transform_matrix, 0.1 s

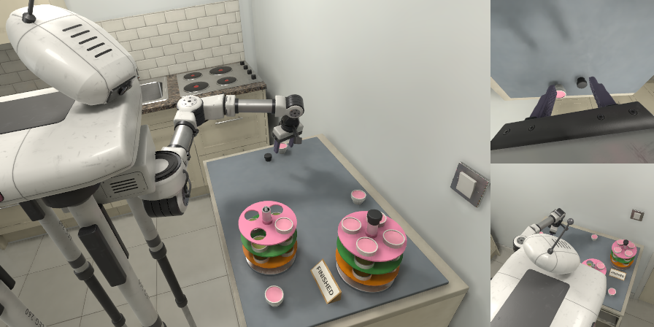R 691 342 127, -9 34 -94, -96 -26 0, 63. Base. Camera 363 -662 808, 13 81 -58, 97 -23 -11
matrix: 0.247 -0.964 -0.095 0.691 -0.904 -0.264 0.336 0.342 -0.349 0.003 -0.937 0.127; gripper: 0.063
base: 0.000 0.000 0.000

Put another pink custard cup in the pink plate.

matrix: 0.247 -0.964 -0.096 0.701 -0.897 -0.265 0.353 0.392 -0.366 -0.001 -0.931 0.109
